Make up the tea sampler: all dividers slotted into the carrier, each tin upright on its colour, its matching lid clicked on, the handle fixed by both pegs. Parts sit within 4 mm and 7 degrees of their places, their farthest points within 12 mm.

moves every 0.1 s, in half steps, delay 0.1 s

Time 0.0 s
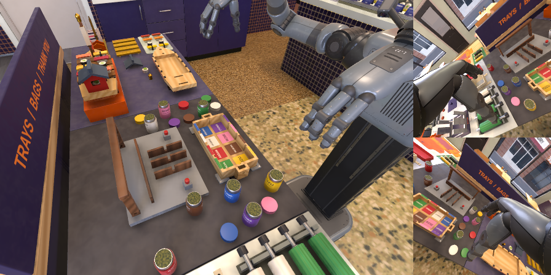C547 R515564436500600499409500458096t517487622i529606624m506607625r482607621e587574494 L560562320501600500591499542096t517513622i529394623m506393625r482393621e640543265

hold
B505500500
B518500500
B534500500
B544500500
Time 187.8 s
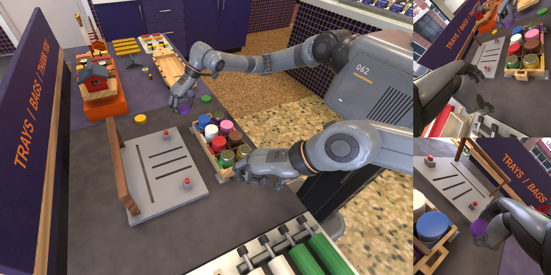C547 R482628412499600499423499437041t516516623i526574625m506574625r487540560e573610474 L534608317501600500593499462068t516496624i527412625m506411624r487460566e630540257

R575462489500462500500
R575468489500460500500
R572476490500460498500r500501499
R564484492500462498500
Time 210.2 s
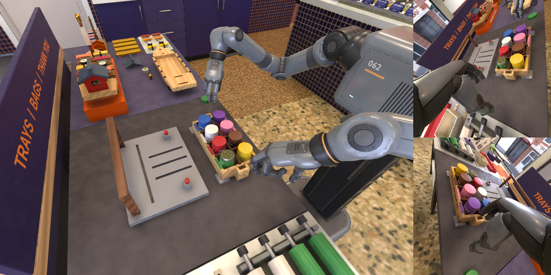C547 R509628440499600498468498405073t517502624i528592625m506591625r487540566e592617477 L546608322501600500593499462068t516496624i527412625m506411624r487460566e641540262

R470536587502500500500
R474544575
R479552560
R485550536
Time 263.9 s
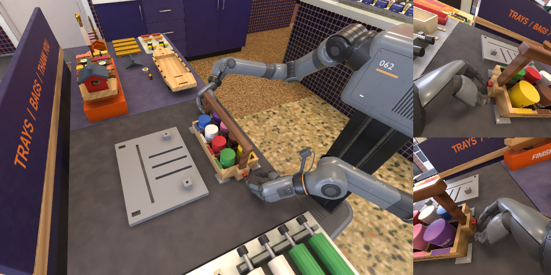C547 R504646427520561423402517488007t517527624i524556623m506544575r487540566e607623477 L542647342462558572579481558015t516474624i526429626m506456575r487460567e667630300

Ri500506502 Li500503499
Ri501509502 Li499504499
Ri501509502
R498498502t500499500 L502498498t500503500i500499500
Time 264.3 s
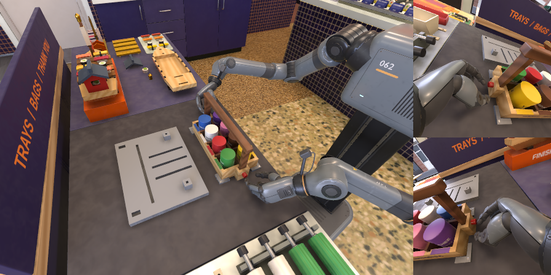C547 R504646428520561423402517487011t517527624i525564625m506544575r487540566e607623477 L542647342462558572579481558013t516474624i525433625m506456575r487460567e667630299

R495494513t500493500i501508500 L507496486t501509500i501492500
R489488525t500488500i501512500 L511488475t500512500i501488500
R488468529t500488500i501512500 L512468473
R489446525 L513446475
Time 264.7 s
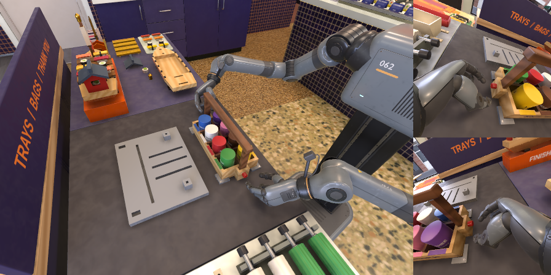C547 R501643432521561423402517487026t517517624i526576625m506544575r487540566e605621478 L544643338462558572579481558028t517484624i526422625m506456575r487460567e669629296

R489432523 L513432475
R491430523 L511430477
R494444518 L508446482
R494462511 L506464489
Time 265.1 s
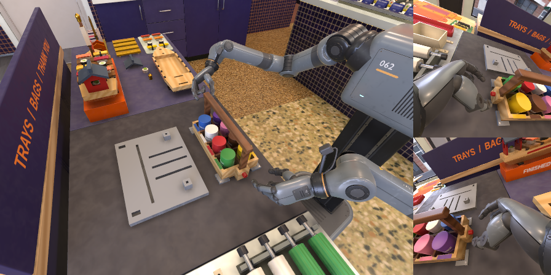C547 R499628437520561423402517488031t517514624i526579625m506544575r487540566e601617481 L547629332462558571579481558031t516486624i527421625m506456575r487460567e669625291

R497480505 L503480493
R498490502 L502490498
L502496498
hold
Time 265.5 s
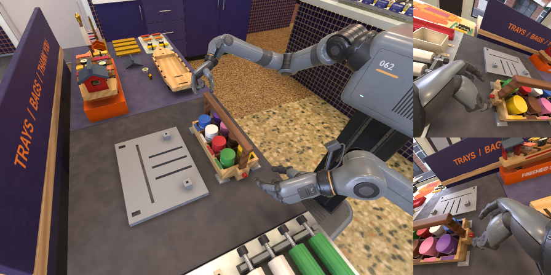C547 R499626438521561423402517487031t517514624i526579625m506544575r487540566e600615481 L547626332462558572579481558031t516486624i527421625m506456575r487460567e669624290

L500500500
hold
hold
hold
